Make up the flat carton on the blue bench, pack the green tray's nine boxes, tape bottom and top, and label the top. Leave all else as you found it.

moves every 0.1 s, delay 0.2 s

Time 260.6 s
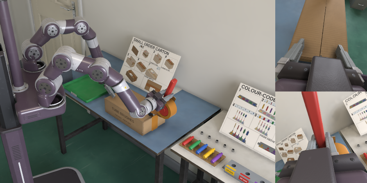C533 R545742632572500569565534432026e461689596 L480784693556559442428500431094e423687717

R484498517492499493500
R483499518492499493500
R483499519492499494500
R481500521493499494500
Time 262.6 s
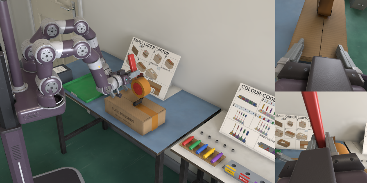C533 R501736678573499569565468431026e435675624 L479784693556559442428500431094e423687717

R495505505500499501500
hold
hold
L499495499501501502460
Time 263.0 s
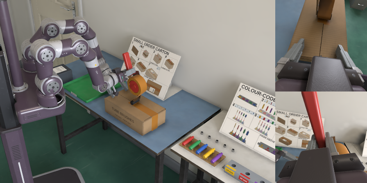C533 R497737681572499569565465433026e433674626 L479784693556559442428500431094e423687717

L500484500503504501460
L508481506507515496460
L512488511512528493460
L515494515515536492460
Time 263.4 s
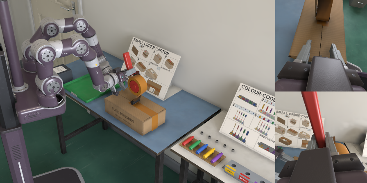C533 R498737681572500569565465433026e433674626 L480780693553560441424502435045e422683717

L516498518517539491484
L515501519517539491500
L514503518516537491500
L509511511511524494500
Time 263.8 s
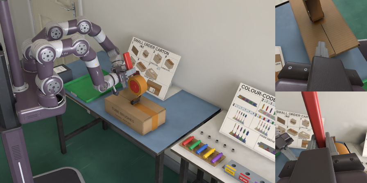C533 R498737681572500569565465433026e433674626 L487777700527569433404523485000e426687720

R498505500 L504519504505511497500
R495506503500500500500 L501519500
R491507508498500499500 L500516500
R484509514497500497500 L499509500
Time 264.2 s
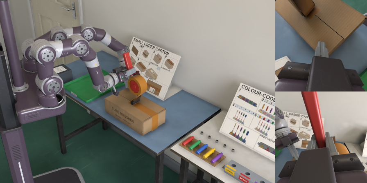C533 R497737682572499569564463433026e433674626 L490784704512577437406530518000e431700720

R480511520495500496500 L499508500
R479512523494500496500
R478512523495499497500
R478513523495499497500
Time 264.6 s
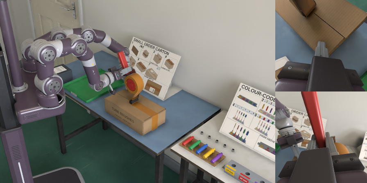C533 R491738688573499569560452436026e431676630 L490784704513576437407531518000e431701720

R478513522495500497500
R478512523495500497500
R478511523495499497500
R479510523496499497500 L499508500501500501500
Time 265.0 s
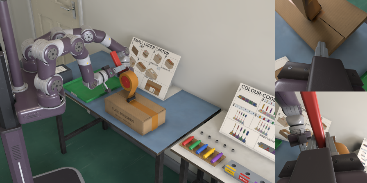C533 R482742698573499568554440441026e426678637 L490784704513576436407531518000e431701720

R479510523496499497500
R479510523496500497500
R480510522496500497500
R480510521496499497500
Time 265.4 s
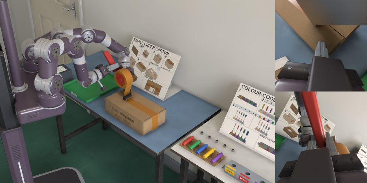C533 R472745708573499568548429449026e419682646 L490784704513576436407531518000e431701720

R481510521497499497500
R481509521497499498500
R481509521497499498500
R481510521497500498500
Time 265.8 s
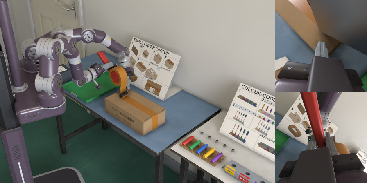C533 R464748716573499568542422454026e415685651 L490784704513576436407531518000e431701720

R481509521498500498500
R480509521498499498500
R481509519498499498500
R484509517498499499500
